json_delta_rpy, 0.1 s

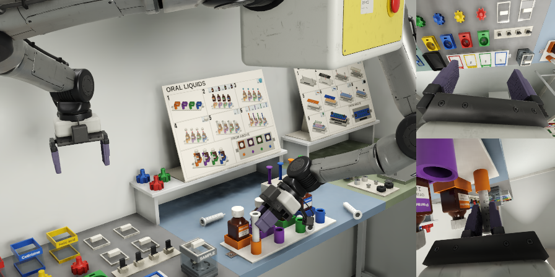R 227 -106 936, 37 69 -63, -88 47 0, 17. L 472 231 1159, 0 0 -100, -47 -88 0, 94. Base. Camera -389 795 1486, 63 -73 -28, -77 -64 -5

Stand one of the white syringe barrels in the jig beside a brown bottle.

{"right": {"position": {"x": 0.0, "y": -0.1, "z": -6.9}, "grip": 0.00}}
